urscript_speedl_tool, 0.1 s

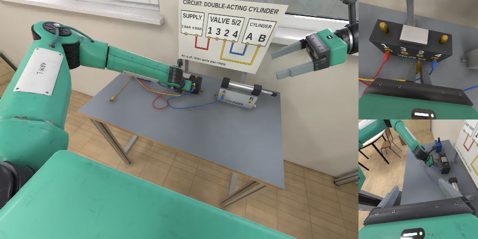R 294 226 388, -80 57 22, 29 4 96, 110. L 27 516 627, 24 77 59, 93 0 -38, 12. Base. Camera 569, 0 79 62, 100 0 0

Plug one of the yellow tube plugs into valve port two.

speedl(in_tool([0.000, 0.000, 0.000, 0.00, 0.00, 0.00]), a=5) # right
rq_move(0) # right
speedl(in_tool([0.026, 0.000, 0.027, 0.00, 0.00, 0.00]), a=5) # left
rq_move(255) # left
set_base([0.000, 0.000, 0.00])
